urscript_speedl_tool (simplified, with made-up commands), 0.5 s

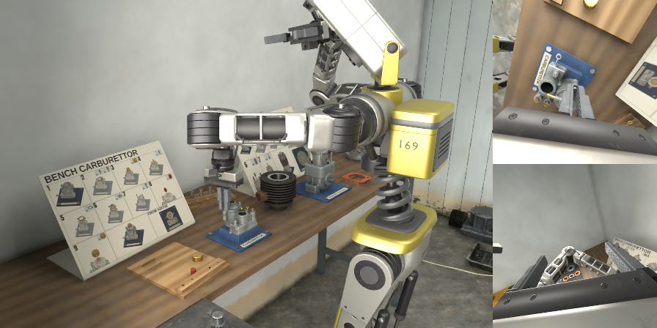R 96 60 1217, -80 7 -60, -59 15 80, 110. L -77 552 1217, 0 100 0, -88 0 48, 8. Base. Camera 1482, -1 33 95, 100 2 0

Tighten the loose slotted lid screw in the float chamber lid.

right: speedl(in_tool([0.000, 0.000, 0.000, 0.00, 0.00, 0.00]), a=5)
right: rq_move(0)
left: speedl(in_tool([0.000, -0.001, 0.000, 0.01, 0.00, 1.97]), a=5)
left: rq_move(255)
set_base([0.000, 0.000, 0.000])
